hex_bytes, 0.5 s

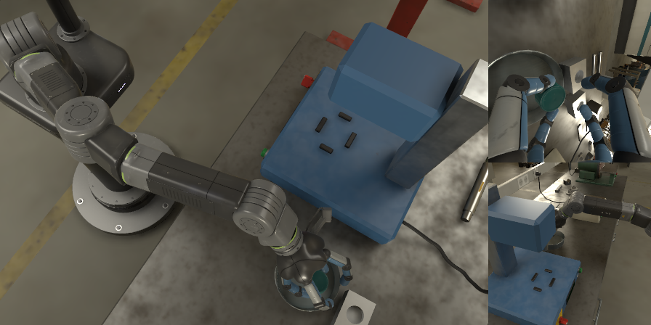R 167 855 78, 54 72 -43, -4 -49 -87, 61, tips 0 -42 146, 36 0 145, 0 36 145, -41 1 147. Camera 945, 1 93 37, 100 -1 0

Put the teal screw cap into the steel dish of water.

73D7359AD8008008009DA800800800800800800800800800800800800
